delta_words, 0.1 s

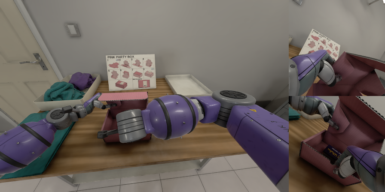R -57 397 260, -1 100 1, -7 -1 100, 0, tips 15 41 123, 20 52 124, 3 52 124, -13 52 122. L -151 316 382, 93 33 16, 7 28 -96, 3, tips 16 -32 122, 21 -49 124, 8 -50 124, -12 -52 120. Base. Camera 463, 0 59 81, 100 0 0

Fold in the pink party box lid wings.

R right 1 down 11 near 1 tipnear 1t507539476i499478488m503490495r501492497 L right 2 down 1 away 1 tipaway 0 open 1t500501500i500499500m496499500r500499500 B500500500
